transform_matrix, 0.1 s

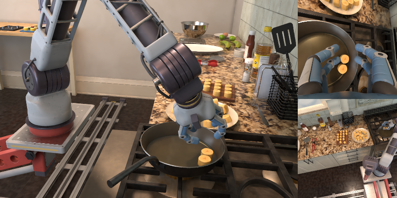R 823 -230 1041, 35 49 -80, 92 -2 39, 38, tips 18 -27 147, 18 27 146, -18 27 146, -18 -27 146. Base. Camera 743 -868 1398, -10 91 -40, 99 12 3
matrix: -0.177 0.922 0.345 0.823 0.870 -0.017 0.492 -0.230 0.460 0.388 -0.799 1.041; gripper: 0.038; thumb: 0.018 -0.027 0.147; index: 0.018 0.027 0.146; middle: -0.018 0.027 0.146; ring: -0.018 -0.027 0.146
base: 0.000 0.000 0.000

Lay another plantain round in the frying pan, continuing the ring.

matrix: -0.197 0.930 0.311 0.828 0.862 0.013 0.507 -0.202 0.467 0.368 -0.804 1.079; gripper: 0.039; thumb: 0.018 -0.028 0.147; index: 0.018 0.028 0.146
